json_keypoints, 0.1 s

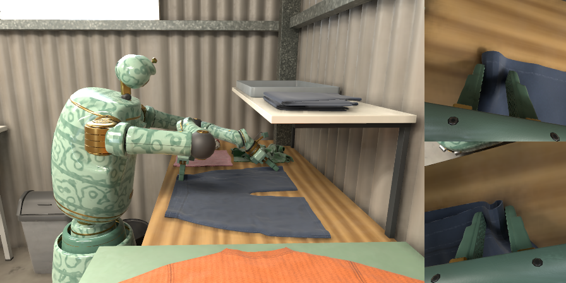R 368 41 776, -13 0 -99, 1 100 0, 27. L 789 149 777, 76 -1 -65, 0 -100 2, 29. Base. Camera 453 -1232 1229, 3 97 -23, 100 -3 0
{"right": {"points": [383.7, 41.3, 894.9, 368.2, 17.8, 775.9, 368.6, 64.5, 775.8]}, "left": {"points": [697.1, 150.7, 854.9, 788.6, 124.8, 777.7, 788.7, 173.9, 777.0]}, "base": [0.0, 0.0, 0.000]}

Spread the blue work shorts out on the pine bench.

{"right": {"points": [383.2, 37.0, 892.4, 367.6, 17.2, 773.4, 367.9, 56.9, 773.3]}, "left": {"points": [697.6, 145.5, 853.2, 789.0, 124.3, 775.6, 789.1, 165.4, 775.4]}, "base": [-0.1, -0.1, 0.000]}
